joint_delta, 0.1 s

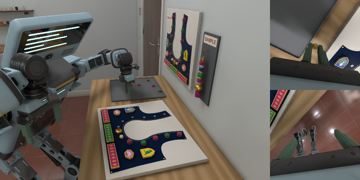R joints 151 52 -76 125 -56 107 -99, 357 -213 219, 0 0 -100, 0 -100 0, 110. L joints 117 85 -68 130 -86 101 -86, 386 398 74, 5 5 -100, 76 -65 0, 17. Torso joints 280. Base. Camera 811 -576 590, -33 84 -43, 93 36 -1

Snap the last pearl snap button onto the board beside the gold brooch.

L486513493524410499530496 B500500500
